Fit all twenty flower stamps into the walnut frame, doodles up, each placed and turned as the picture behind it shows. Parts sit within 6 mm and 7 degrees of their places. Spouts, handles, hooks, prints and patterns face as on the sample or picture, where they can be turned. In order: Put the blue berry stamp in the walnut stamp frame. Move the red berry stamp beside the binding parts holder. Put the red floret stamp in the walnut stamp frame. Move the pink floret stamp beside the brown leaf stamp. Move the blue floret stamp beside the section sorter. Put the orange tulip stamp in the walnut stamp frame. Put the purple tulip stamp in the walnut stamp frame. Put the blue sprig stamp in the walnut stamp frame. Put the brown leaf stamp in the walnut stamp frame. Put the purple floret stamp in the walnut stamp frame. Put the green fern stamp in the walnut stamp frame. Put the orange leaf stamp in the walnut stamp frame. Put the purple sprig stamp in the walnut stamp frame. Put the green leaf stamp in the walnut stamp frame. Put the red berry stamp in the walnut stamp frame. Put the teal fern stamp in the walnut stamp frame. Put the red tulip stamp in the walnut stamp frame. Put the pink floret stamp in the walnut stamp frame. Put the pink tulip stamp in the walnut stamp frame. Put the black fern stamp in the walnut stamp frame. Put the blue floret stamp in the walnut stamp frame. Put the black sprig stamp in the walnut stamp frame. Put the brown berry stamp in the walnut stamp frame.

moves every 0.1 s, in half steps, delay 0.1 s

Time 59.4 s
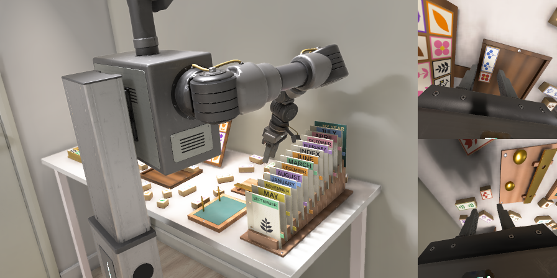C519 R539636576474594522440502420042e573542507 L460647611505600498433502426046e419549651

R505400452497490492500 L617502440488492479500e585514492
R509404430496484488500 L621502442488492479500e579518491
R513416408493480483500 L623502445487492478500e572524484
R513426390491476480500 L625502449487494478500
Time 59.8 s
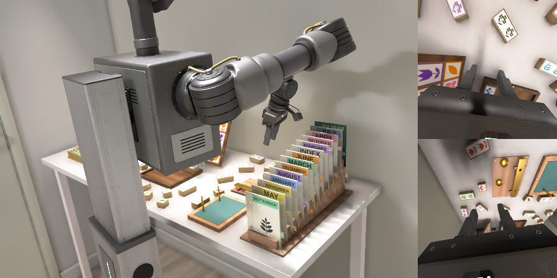C519 R541614565479596518447505415045e576521497 L486647598520597490437504422046e440553648

R515438382488474479500 L626502453486494476500
R516446381488474479500 L627502455484494477500
R516454384487474482500e496432439 L627500457484492477500
R514460388487476485500 L628496456484492477500
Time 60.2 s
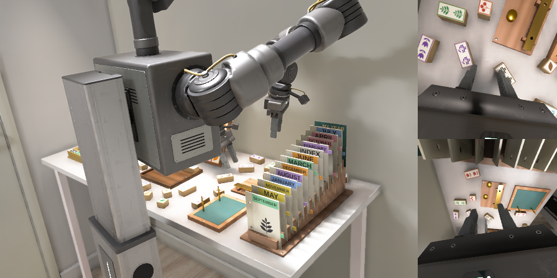C519 R543603545489599510461505408045e577509488 L508648589533593482441505419046e448558645

R512466406488480486500 L628494459486494476500
R509472425490484490500 L627494462486494476500e553530470
R506480449493488493500 L627494465485494479500
R504488468495492496500 L628492463485494479500
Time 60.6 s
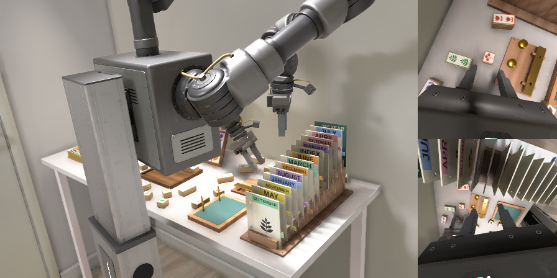C519 R545596526498600503474502403045e576499477 L533647580547584475446505416046e459565640

R502498486496496498500 L628490463485494479500
R501506494 L628492463485494479500
L626492467485494479500
L620496469486494480500
